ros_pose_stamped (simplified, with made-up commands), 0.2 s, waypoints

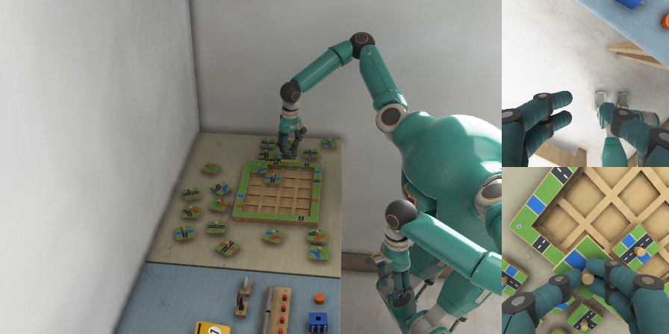R 334 -501 97, 0 1 -100, 96 29 0, 3, tips 0 -12 146, 12 9 147, -12 9 147. L 403 242 140, 0 1 -100, 0 -100 -1, 27, tips 0 23 145, 12 -21 146, -12 -21 146. Base. Camera 1078 1054 1199, -29 -77 -56, -93 37 -2
right_pose: {position: {x: 0.3340, y: -0.5011, z: 0.0971}, orientation: {x: -0.595, y: -0.803, z: -0.004, w: 0.005}}
right_gripper: {position: 0.0033}
right_thumb: {thumb_x: 0.0000, thumb_y: -0.0116, thumb_z: 0.1455}
right_index: {index_x: 0.0115, index_y: 0.0089, index_z: 0.1465}
right_middle: {middle_x: -0.0115, middle_y: 0.0088, middle_z: 0.1468}
left_pose: {position: {x: 0.4031, y: 0.2424, z: 0.1397}, orientation: {x: -1.000, y: -0.001, z: -0.002, w: 0.006}}
left_gripper: {position: 0.0271}
left_thumb: {thumb_x: 0.0000, thumb_y: 0.0230, thumb_z: 0.1453}
left_index: {index_x: 0.0115, index_y: -0.0212, index_z: 0.1461}
left_middle: {middle_x: -0.0115, middle_y: -0.0212, middle_z: 0.1461}
base: {forward: 0.0000, left: 0.0000, turn_left: 0.000}

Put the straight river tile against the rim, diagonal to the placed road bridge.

right_pose: {position: {x: 0.3332, y: -0.5001, z: 0.0929}, orientation: {x: -0.599, y: -0.801, z: -0.002, w: 0.004}}
right_gripper: {position: 0.0000}
right_thumb: {thumb_x: 0.0000, thumb_y: -0.0104, thumb_z: 0.1452}
right_index: {index_x: 0.0115, index_y: 0.0078, index_z: 0.1456}
right_middle: {middle_x: -0.0115, middle_y: 0.0070, middle_z: 0.1459}
left_pose: {position: {x: 0.4031, y: 0.2423, z: 0.1405}, orientation: {x: -1.000, y: 0.000, z: 0.000, w: 0.000}}
left_gripper: {position: 0.0280}
left_thumb: {thumb_x: 0.0000, thumb_y: 0.0233, thumb_z: 0.1455}
left_index: {index_x: 0.0115, index_y: -0.0217, index_z: 0.1460}
left_middle: {middle_x: -0.0115, middle_y: -0.0217, middle_z: 0.1460}
base: {forward: 0.0004, left: -0.0003, turn_left: 0.000}
